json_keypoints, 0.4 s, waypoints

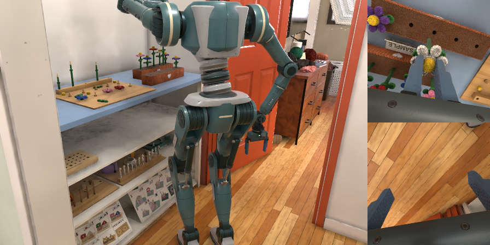R 107 -340 501, 0 0 -100, -1 100 0, 110. L 521 99 1081, 0 0 -100, -67 74 0, 17. Base. Camera -1272 584 1283, 88 -31 -36, -32 -95 1
{"right": {"points": [106.1, -340.1, 621.4, 107.2, -405.3, 501.5, 106.0, -275.3, 501.3]}, "left": {"points": [520.6, 98.6, 1201.5, 508.3, 112.3, 1081.5, 533.0, 85.1, 1081.5]}, "base": [0.0, 0.0, 0.000]}

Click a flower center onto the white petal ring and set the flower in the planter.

{"right": {"points": [105.9, -339.7, 621.8, 107.0, -405.0, 502.0, 105.9, -275.0, 501.6]}, "left": {"points": [519.9, 99.8, 1201.7, 513.3, 107.1, 1081.7, 526.9, 92.2, 1081.7]}, "base": [18.4, -28.3, -0.051]}
